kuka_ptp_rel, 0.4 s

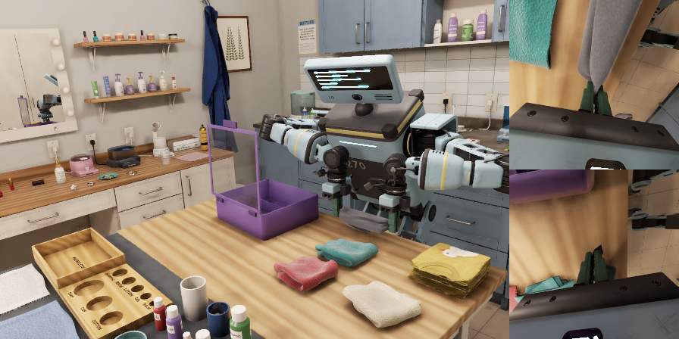R joints 133 2 -104 104 -80 74 6, 378 64 57, -1 0 -100, -100 -6 1, 4. L joints 109 69 -80 137 86 -92 -19, 364 279 55, 1 0 -100, -100 -6 -1, 4. Torso joints 363. Base. Camera 1442 921 619, -61 -75 -27, -76 64 -7

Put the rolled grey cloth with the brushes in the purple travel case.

R: PTP_REL {A1 5.21, A2 2.31, A3 3.95, A4 0.28, A5 6.13, A6 3.91, A7 -1.46}
R: GRIP(3.7)
L: PTP_REL {A1 7.47, A2 -2.68, A3 3.26, A4 -1.77, A5 9.15, A6 -5.28, A7 1.04}
L: GRIP(0.0)
